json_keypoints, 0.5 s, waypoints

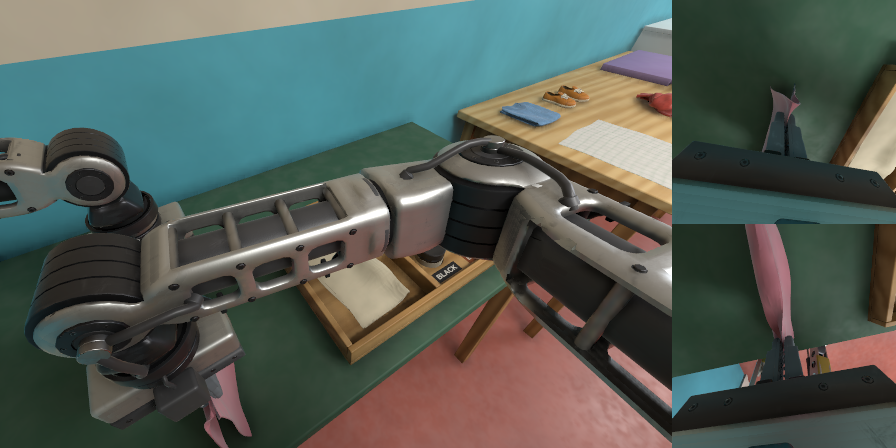R 239 147 104, 4 -2 -100, 56 -83 4, 4. L 384 242 103, 4 -2 -100, 56 -83 4, 2. Base. Camera 122 1 478, 72 0 -69, 1 -100 0
{"right": {"points": [233.9, 149.0, 223.5, 231.9, 157.1, 103.1, 245.4, 137.3, 104.0]}, "left": {"points": [379.1, 243.5, 222.9, 390.5, 232.4, 103.5, 377.9, 250.9, 102.6]}, "base": [0.0, 0.0, 0.000]}

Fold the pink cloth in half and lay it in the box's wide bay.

{"right": {"points": [289.0, 101.7, 283.2, 290.6, 108.0, 162.6, 305.3, 86.5, 164.5]}, "left": {"points": [433.8, 196.7, 282.0, 448.4, 184.3, 163.1, 437.1, 200.7, 161.7]}}
